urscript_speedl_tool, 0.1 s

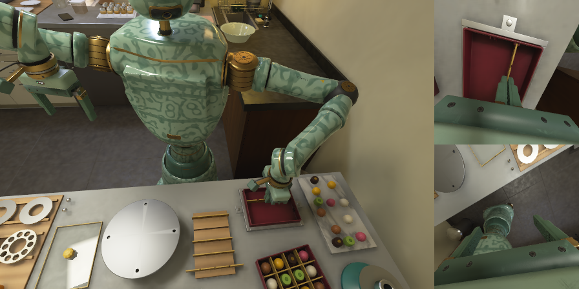R -381 375 429, 1 100 0, -99 1 15, 110. L 201 633 316, 0 100 0, -11 0 99, 2. Base. Camera 659, 3 75 66, 100 -4 0

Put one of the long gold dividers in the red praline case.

speedl(in_tool([0.000, 0.000, 0.000, 0.00, 0.00, 0.00]), a=5) # right
rq_move(0) # right
speedl(in_tool([0.000, 0.000, 0.000, 0.04, -0.02, 0.00]), a=5) # left
rq_move(205) # left
set_base([0.000, 0.000, 0.00])
